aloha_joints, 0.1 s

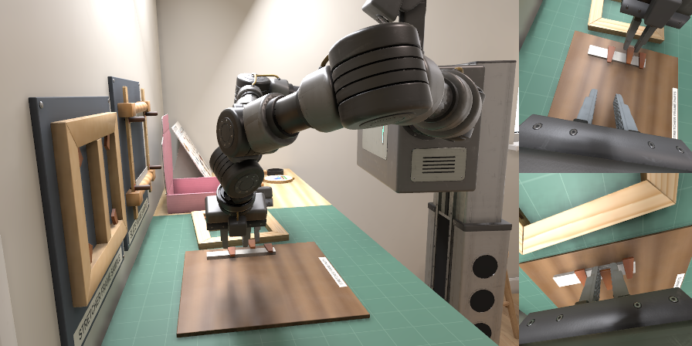R joints 98 -6 -106 92 -62 7 91, 453 85 44, -2 18 -98, -99 -14 0, 18. L joints 107 57 -120 116 -40 16 -111, 482 244 94, 7 -57 -82, -99 -12 0, 29. Torso joints 703. Base. Camera 434 1032 388, -1 -98 -19, -100 1 -3
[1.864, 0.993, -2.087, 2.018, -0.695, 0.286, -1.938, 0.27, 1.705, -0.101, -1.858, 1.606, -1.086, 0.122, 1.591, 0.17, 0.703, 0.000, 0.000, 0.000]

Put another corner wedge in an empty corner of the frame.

[1.819, 0.890, -2.046, 2.022, -0.667, 0.221, -1.853, 0.27, 1.739, -0.067, -1.854, 1.632, -1.088, 0.171, 1.478, 0.00, 0.703, 0.000, 0.000, 0.000]
